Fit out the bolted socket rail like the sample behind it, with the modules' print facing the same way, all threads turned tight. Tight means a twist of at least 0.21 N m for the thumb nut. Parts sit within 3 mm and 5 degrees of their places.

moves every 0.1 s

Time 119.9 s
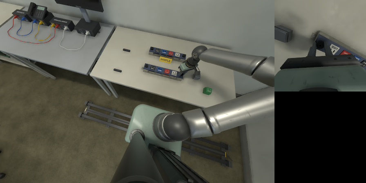C569 R586660350500600500402500483026e620561276

R500501500499557500500e488483505
R500501500499558500500
R500501500500558501500e485482505
R500501500500558500500e485483505
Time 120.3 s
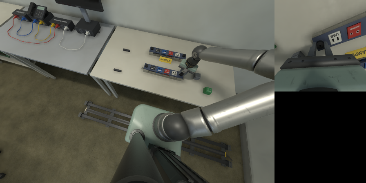C569 R586660350500600500425500566026e614553278

R500501500500557500500
R500501500500557500500e483482507
R500501500500557500500
R500501500500557500500e480484508
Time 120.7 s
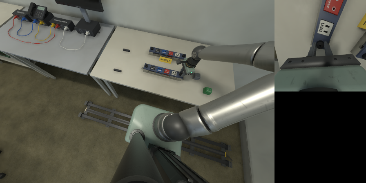C569 R586660349500600500503500600026e605545282

R500501500500549500500
R500501500500536500500
R500500500500521500500e494495503
R500500500500508500500
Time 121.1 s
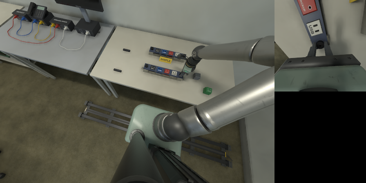C569 R586660349500600500548500588026e600541284

hold
hold
R500500500500500500512
hold
hold
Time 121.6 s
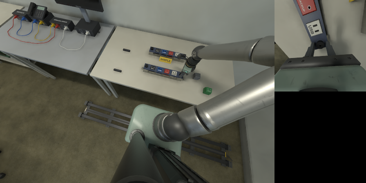C569 R586660349500600500548500587038e600541284

hold
R500500500500492500500
R500500500500479500500
R500501500500465500500e514510495
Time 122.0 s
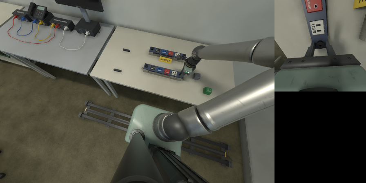C569 R586660349500600500527500596038e601541283

R500501500500453500500
R500500500500446500500e520517492
R500500500500444500500
R501500500500443500500e519519492
